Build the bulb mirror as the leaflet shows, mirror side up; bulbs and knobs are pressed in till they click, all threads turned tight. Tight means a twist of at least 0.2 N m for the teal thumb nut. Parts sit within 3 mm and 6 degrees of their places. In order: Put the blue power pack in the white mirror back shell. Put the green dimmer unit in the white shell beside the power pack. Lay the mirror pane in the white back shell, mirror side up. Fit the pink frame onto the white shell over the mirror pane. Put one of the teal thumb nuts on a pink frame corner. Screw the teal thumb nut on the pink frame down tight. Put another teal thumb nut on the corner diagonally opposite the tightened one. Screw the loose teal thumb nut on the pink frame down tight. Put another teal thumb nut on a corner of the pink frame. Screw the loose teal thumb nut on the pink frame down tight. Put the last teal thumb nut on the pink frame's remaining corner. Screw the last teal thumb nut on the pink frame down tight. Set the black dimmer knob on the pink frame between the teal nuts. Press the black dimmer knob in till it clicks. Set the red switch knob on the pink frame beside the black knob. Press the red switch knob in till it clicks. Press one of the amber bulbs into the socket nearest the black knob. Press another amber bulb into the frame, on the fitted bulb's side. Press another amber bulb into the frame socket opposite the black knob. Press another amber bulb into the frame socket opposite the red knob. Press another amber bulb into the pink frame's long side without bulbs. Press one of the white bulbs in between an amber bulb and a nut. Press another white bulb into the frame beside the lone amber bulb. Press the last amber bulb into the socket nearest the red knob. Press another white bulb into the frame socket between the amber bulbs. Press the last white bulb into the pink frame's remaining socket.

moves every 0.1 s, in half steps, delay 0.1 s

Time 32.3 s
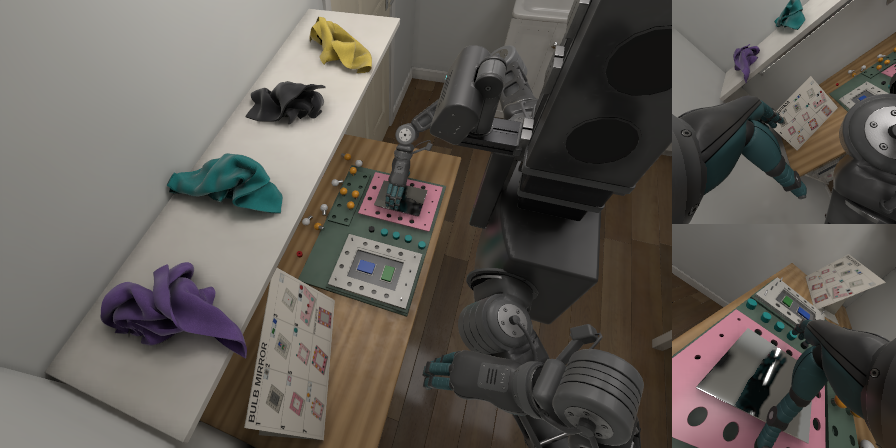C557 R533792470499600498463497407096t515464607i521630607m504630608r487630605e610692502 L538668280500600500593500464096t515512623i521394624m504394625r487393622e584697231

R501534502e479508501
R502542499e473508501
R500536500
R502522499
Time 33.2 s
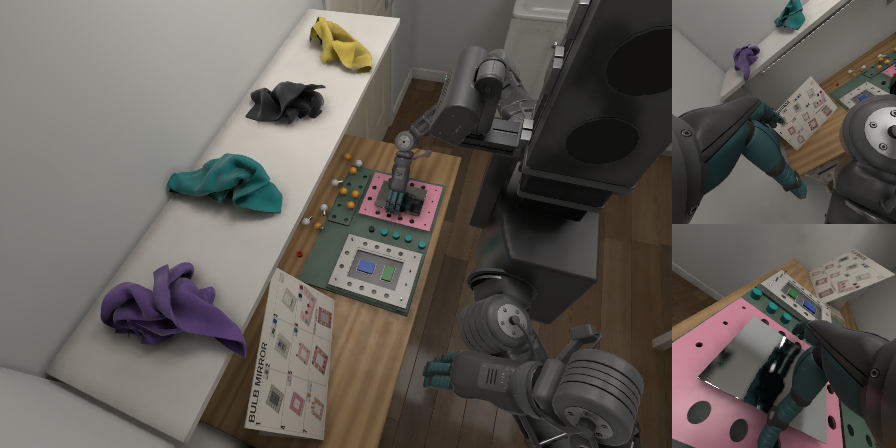C557 R533801470499600498463497407096t515464606i521630607m504631608r487631604e605694503 L538668280500600500593500464096t515512623i521394624m504394625r487393622e584697230

Ri500493505m500495504r500495504
Rt500503503i500494504m500495504r500495504
Rt500503502i500494504m500494504r500495504
Rt500504502m500495504r500496504
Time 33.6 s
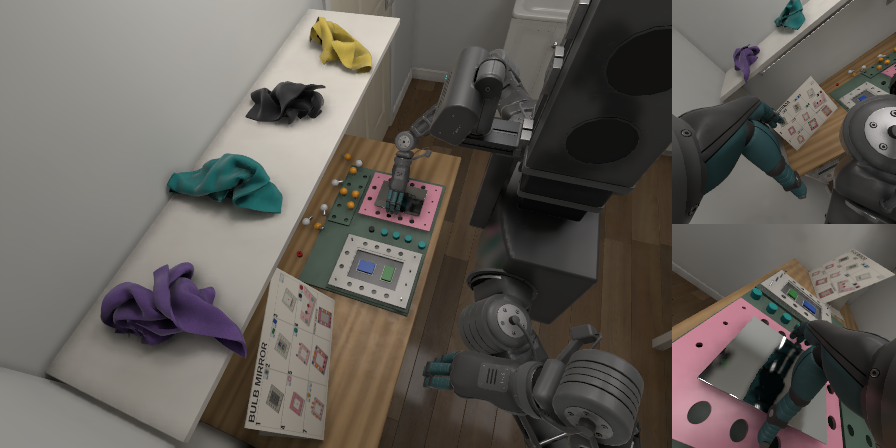C557 R533801470499600498463497407096t515468611i521622613m504625613r487625609e605694503 L538668280500600500593500464096t515512623i521394624m504394625r487393622e584697230

Rt500503502i500496503m500495504r500496504
Rt500503502i500496503m500495504r500495504
Ri500496503m500495504r500494504
Rt500503502i500501500m500494504r500493504
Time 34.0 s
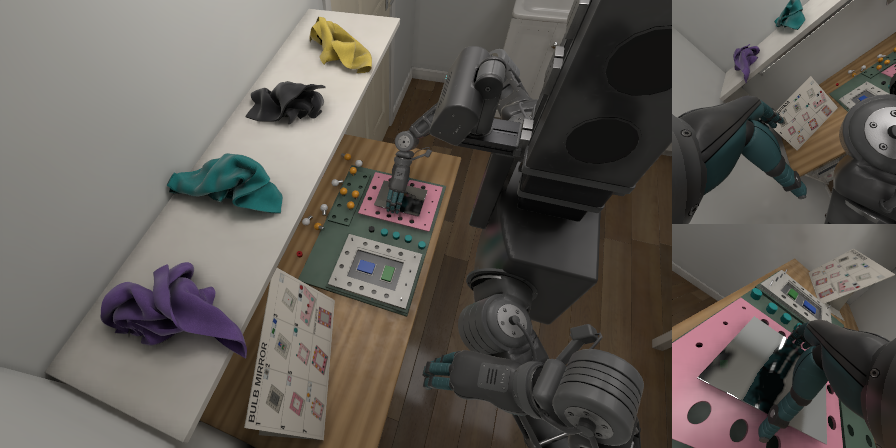C557 R533801470499600498463497407096t515473614i521617617m504618619r487620614e605694503 L538668280500600500593500464096t515512623i521394624m504394625r487393622e584697230

Rt500504503i500501499m500494503r500494504
Rt500505503m500494503r500494503
Ri500496502m500498500r500498500
Rt500507502i500493503m500497500r500497501
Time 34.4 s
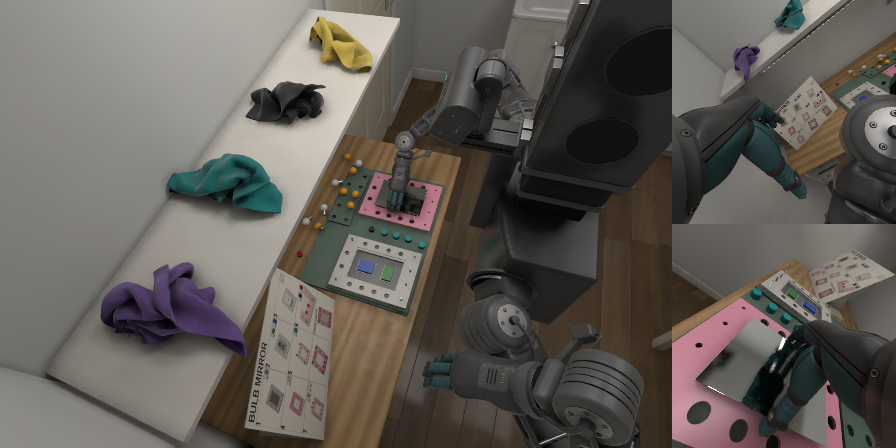C557 R533801470498600498463497407096t515476617i521616618m504613622r487613619e605694503 L538668280500600500593500464096t515512623i521394624m504394625r487393622e584697230

Rt499511503i500491504m500495500
R500492500m500493501r501497501
R500482500t498508503r501495502
R500476500t497508503
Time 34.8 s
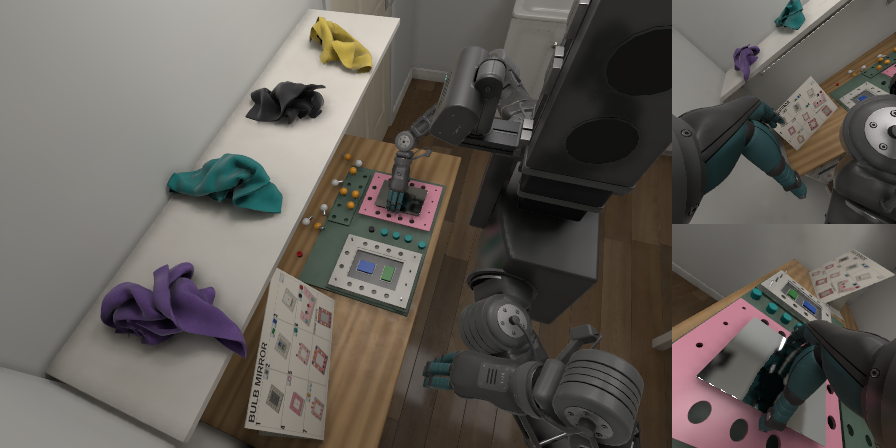C557 R533801470499600498463497407096t516479618i521615619m504614622r487614618e605694503 L538668280500600500593500464096t515512623i521394624m504394625r487393622e584697230

R500476500
R500484500
hold
hold
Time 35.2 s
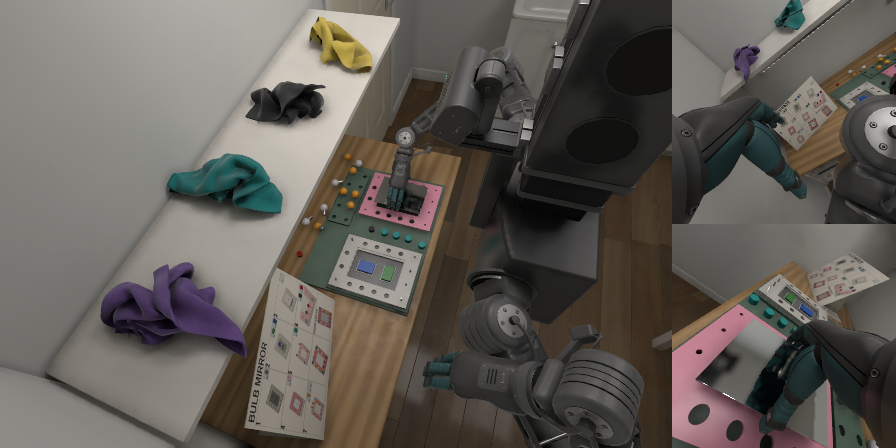C557 R533796470498600498463497407096t515478617i521614619m504613622r488613619e608693503 L538668280500600500593500464096t515512623i521394624m504394625r487393622e584697230

hold
R487490469
R475480437
R464478413501500502500
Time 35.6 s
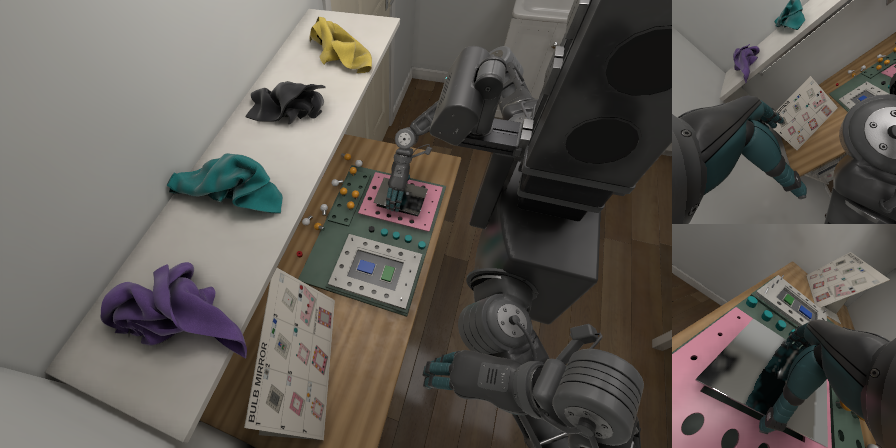C557 R531795466499600498463497407096t515478617i521614619m504613622r488613619e607693503 L538668280500600500593500464096t515512623i521394624m504394625r487393622e584697230

R461486404501500504500e451500501
R460492395499498504500e435504498
R459496394499498504500t498508503m501493502e423504494
R459500394499500504500e417506490
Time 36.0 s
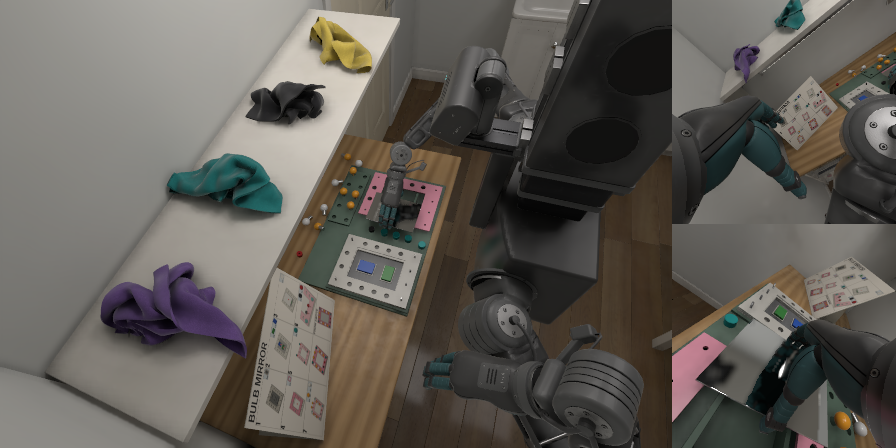C557 R523792445496600498463497407096t515478617i521614619m504613622r488613619e597693503 L538668280500600500593500464096t515512623i521394624m504394625r487393622e584697230

R457498392499500504500e407500483
R459498392499498504500e409506478
R459498394500498506500e410514469
R459500394e412518464
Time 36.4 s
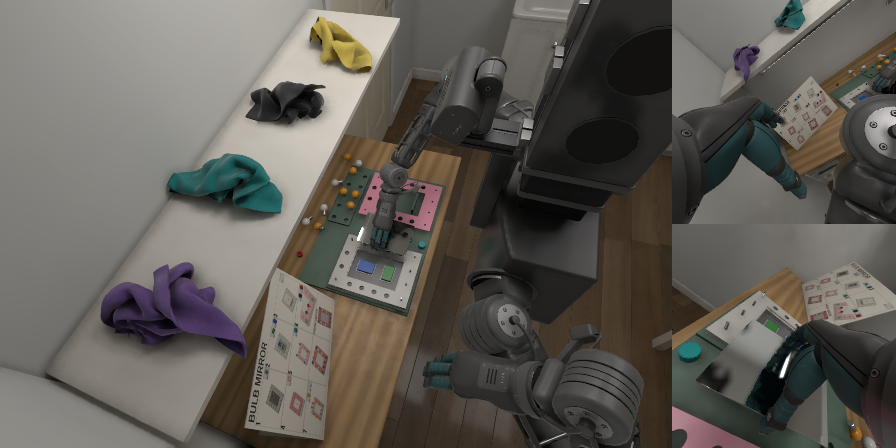C557 R515792425494600498464496407096t515477617i521613620m504613622r488613619e578694499 L538668280500600500593500464096t515512623i521394624m504394625r487393622e584697231

R457500394499500504500
R460504402499500504500
R469512415499500504500
R482526449
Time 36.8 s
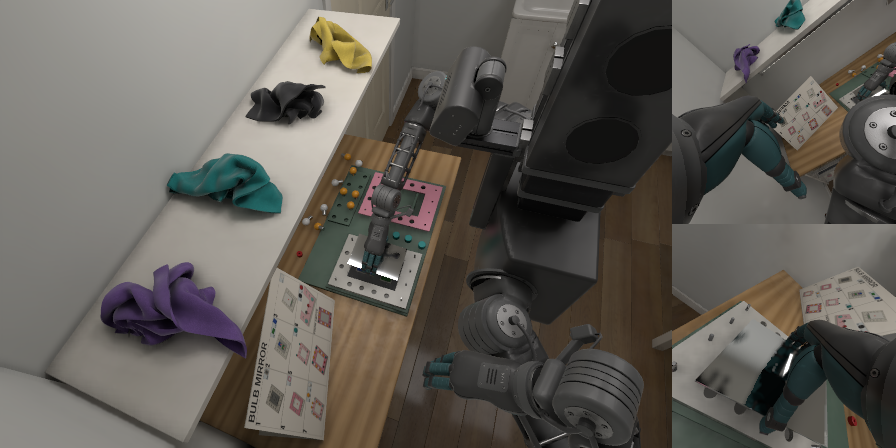C557 R505793401490600498465495406096t515477617i521613620m504613622r488613619e561699490 L538668280500600500593500464096t515512623i521394624m504394625r487393622e584697230

R493538481
R497528499
hold
hold
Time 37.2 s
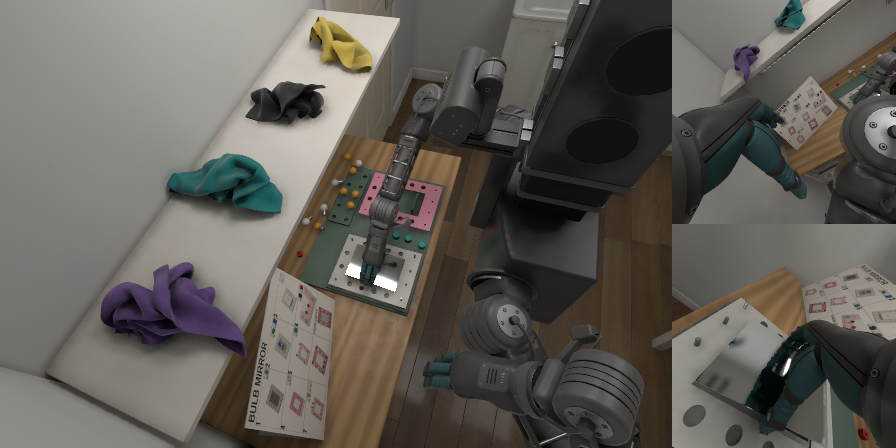C557 R504799397490599498465495407096t515477617i521613620m504613622r488613619e556705485 L538668280500600500593500464096t515512623i521394624m504394625r487393622e584697230

Rt499508502i499494502r500496501
hold
R500502500499502503500
R500506500
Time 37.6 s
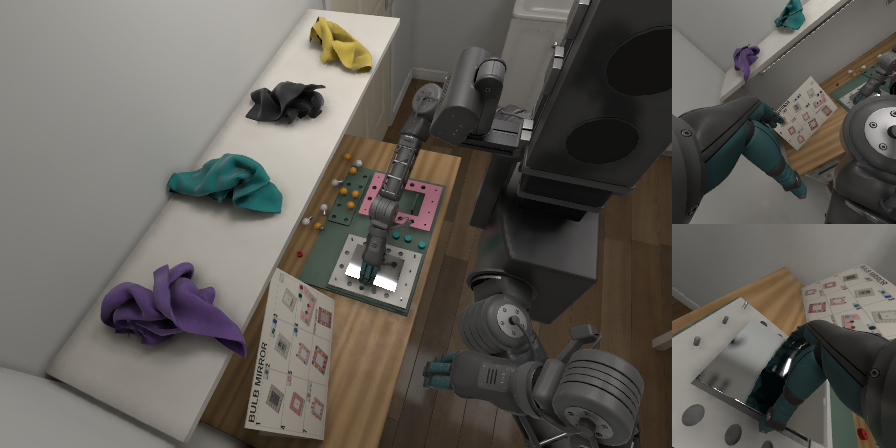C557 R503799397490599498465494407096t516478617i521614619m504613622r487613619e556705486 L538668280500600500593500464096t515512623i521394624m504394625r487393622e584697230

R503508501
R498506501t497506502m500492502
R500504500
R502502499
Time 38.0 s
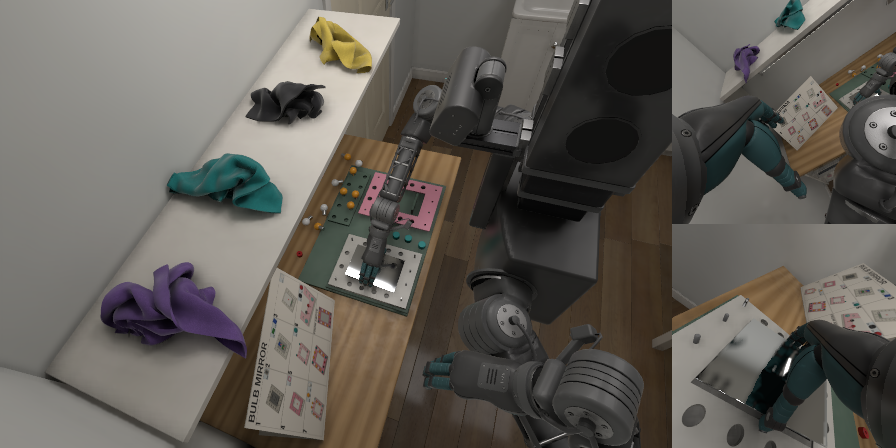C557 R503800397488599498464494407096t516478617i521614619m504613622r487613618e557707486 L538668280500600500593500464096t515512623i521394624m504394625r487393622e584697230

R505502502
hold
R505502502
hold
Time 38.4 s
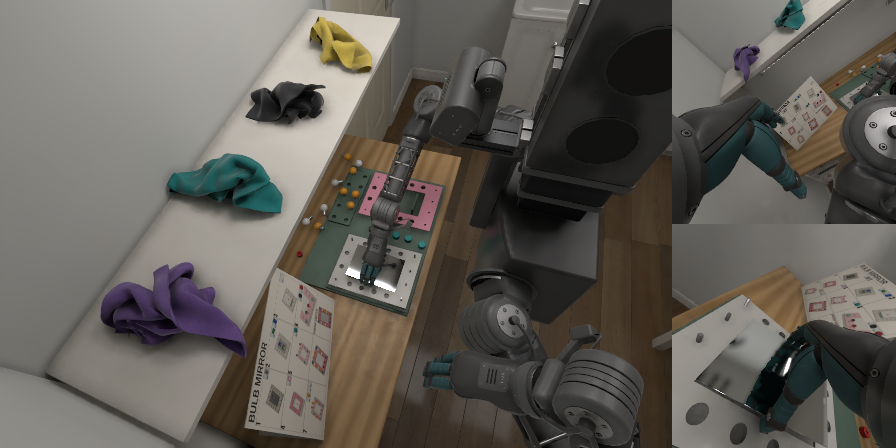C557 R504801397488599498464494407096t515478617i521614619m504613622r487613618e557707486 L538668280500600500593500464096t515512623i521394624m504394625r487393622e584697230

hold
R502500499
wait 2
Rt502504502i500495502m501494501r500497501
Rt499501501i500498501m500498501r500499500
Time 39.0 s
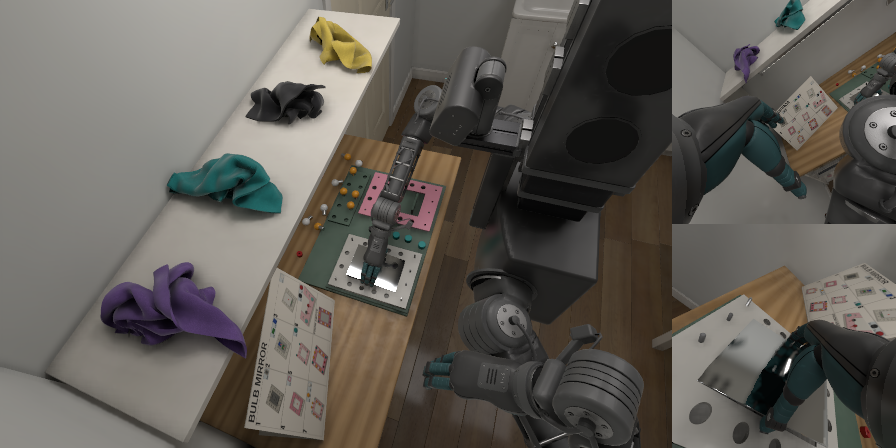C557 R504801397489599498464494407096t515478617i521614619m504613622r487613618e558708486 L538668280500600500593500464096t515512623i521394624m504394625r487393622e584697230

Rt499499499i500501499m500501499r500501499
Rt500498498i500504498m500504498r500504498
Rt500496497i500505496m500505496r500505497
Rt500497498i500503498m500507495r500507495
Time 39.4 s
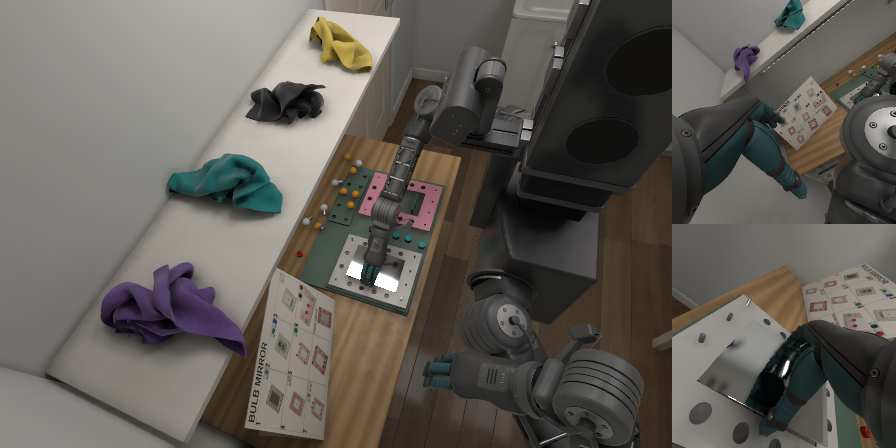C557 R505801397489599498464494407096t515476616i521615618m504615622r487615617e558708486 L538668280500600500593500464096t515512623i521394624m504394625r487393622e584697230

Rt500500499i500502498m500504496r500504497
Rt500501500m500502498
hold
hold
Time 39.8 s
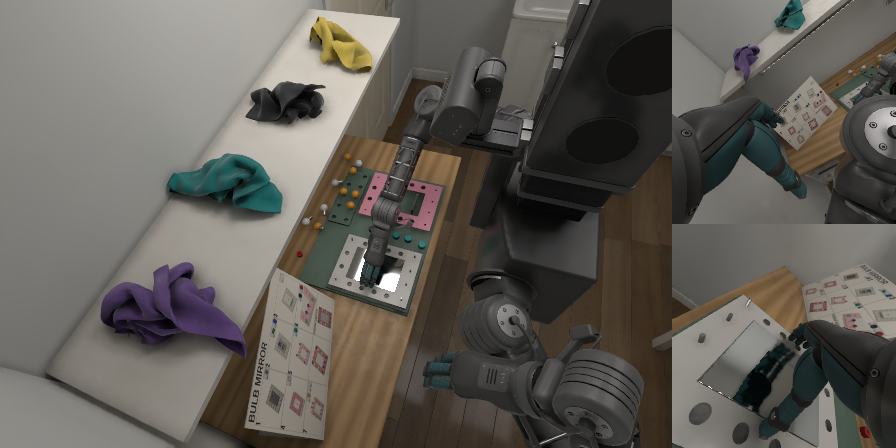C557 R504801397488599498464494407096t515474614i521619616m504621617r487621613e558708486 L538668280500600500593500464096t515512623i521394624m504394625r487393622e584697230

R501478502t500508506i500490507m500488508r501487508
R495458504t500512507
R468460518501500496500t500511506i500488507m500487507r500487506
R439478531503500490500i500487504m500486502r500487502
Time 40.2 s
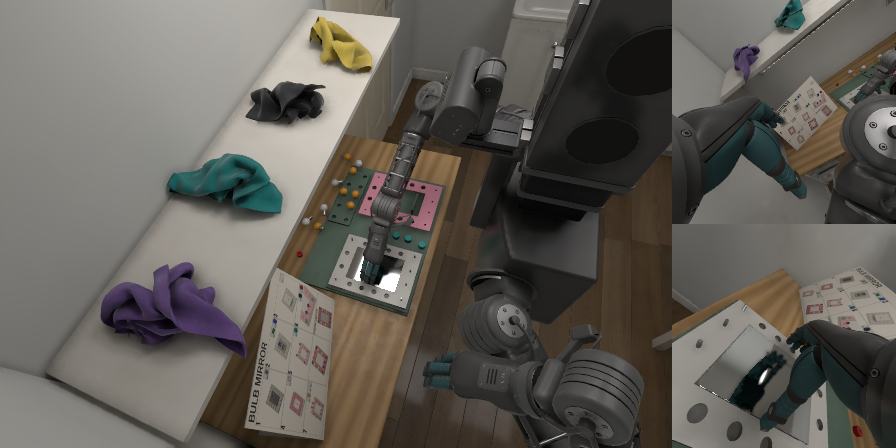C557 R504795398489599497464494407096t515482620i521610622m504610624r488609621e558705487 L538668280500600500593500464096t515512623i521394624m504394625r487393622e584697230

R413494542503502490500t500507503i500488503m500487501r500488501
R412508545502502489500t500512502m500488500r500488500
R426512537500502489500i500486501m500488500r500488500
R446508526502500493500t500507501m500488500r500489500
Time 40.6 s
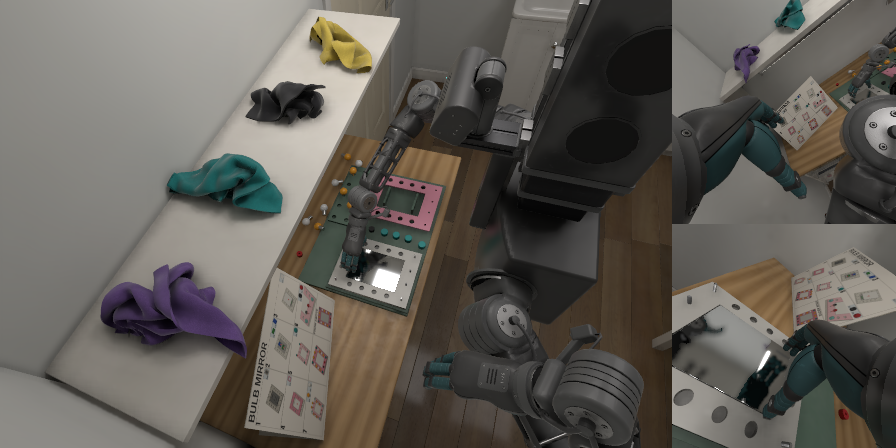C557 R487795407497600500463498407086t515494624i521597625m504594625r488594622e552701484 L538668280500600500593500464096t515512623i521394624m504394625r487393622e584697230

R471504515501500497500t500512500i500489500m500488500r500488500
Rt500513500i500490499m500488500r500488500e494498496
Ri500490500m500488500r500488500
R500498500500500500500t500511500i500488500m500488500r500488500
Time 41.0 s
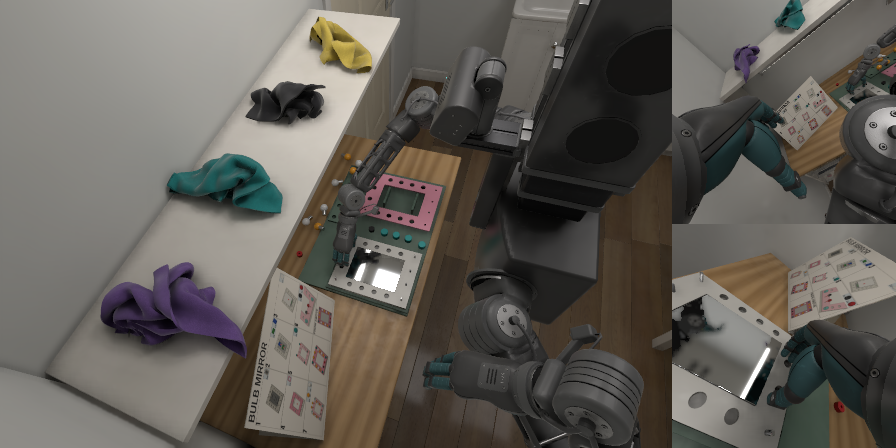C557 R482796409499600500463499407057t515508624i521581625m504578625r488578622e550704481 L538668280500600500593500464096t515512623i521394624m504394625r487393622e584697230

Rt500512500i500488500m500488500r500488500
Rt500511500i500487500m500488500r500488500
Rt500511500i500487500m500489500r500489500
Rt500511500i500494500m500494500r500494500
